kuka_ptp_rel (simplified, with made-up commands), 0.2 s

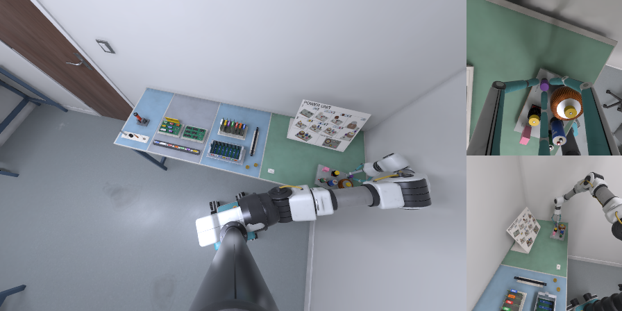R joints 31 113 -105 64 -23 48 -37, 55 -849 908, 0 0 -100, -73 68 0, 27, tips 0 -20 199, 17 10 200, -18 10 199. Torso joints 428. Base. Camera 32 -30 1927, 35 -9 -93, -27 -96 -1

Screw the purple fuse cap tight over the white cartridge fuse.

PTP_REL {A1 0.00, A2 -0.02, A3 -0.03, A4 -0.04, A5 0.05, A6 0.01, A7 -0.04}
GRIP(21.0)
SET_thumb({thumb_x 0.0, thumb_y 3.4, thumb_z 0.2})
SET_index({index_x -3.7, index_y -2.5, index_z 0.0})
SET_middle({middle_x 3.1, middle_y -1.6, middle_z 0.0})
